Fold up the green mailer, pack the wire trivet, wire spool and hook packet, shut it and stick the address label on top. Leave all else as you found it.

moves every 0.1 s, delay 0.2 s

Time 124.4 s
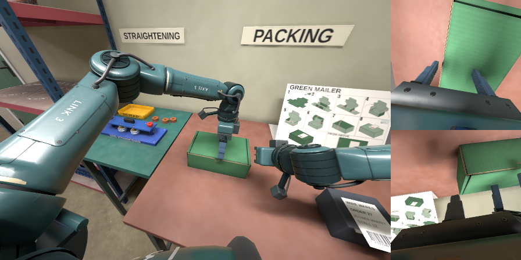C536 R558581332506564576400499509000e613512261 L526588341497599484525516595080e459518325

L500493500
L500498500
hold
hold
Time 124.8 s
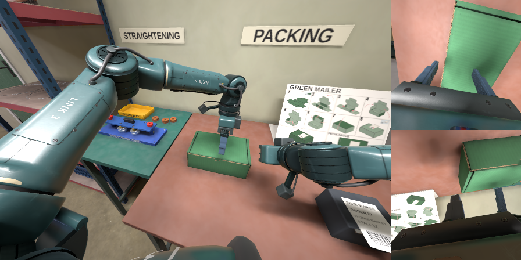C536 R559580331506565576400499509000e616512257 L526584341497599484525516595080e459516324

B498499496
B493496484
B486492467
B479489451
B474487440
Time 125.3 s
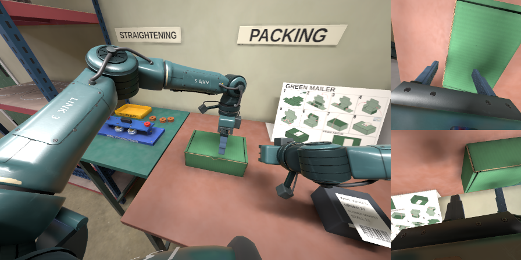C536 R559580331506565576400499509000e615512260 L526584341497599484525517595080e458516324

B471486435
B471486435
B474487440
B478489450
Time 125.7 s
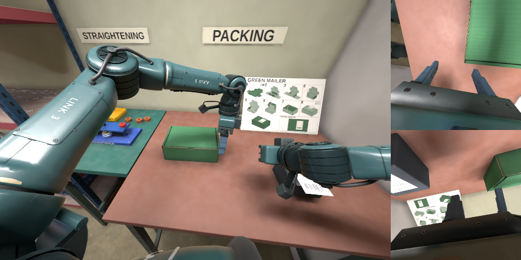C536 R559580332506564576400499509000e614512262 L526584341497599484525517595080e456516325

B485492464
B492496481
hold
hold
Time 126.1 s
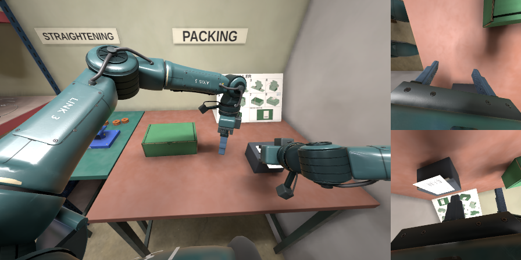C536 R559580332506564576400498509000e615512259 L526583341496599484525516595080e458516325

hold
hold
hold
hold
